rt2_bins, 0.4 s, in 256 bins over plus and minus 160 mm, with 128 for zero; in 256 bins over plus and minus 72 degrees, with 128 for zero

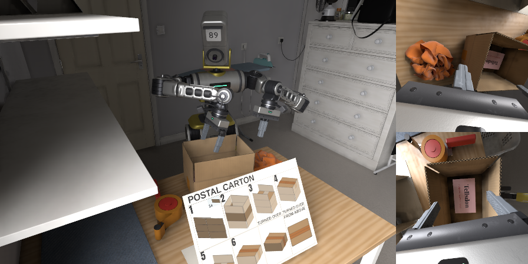R 498 -156 982, 6 -32 -95, -98 -21 1, 110. L 471 85 979, 19 -28 -94, 6 -96 29, 0. Base. Camera 1409 -388 1495, -88 18 -44, 21 98 -2

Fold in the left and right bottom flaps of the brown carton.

0 134 114 132 138 135 177 0 131 115 117 123 128 128 255 128 128 128
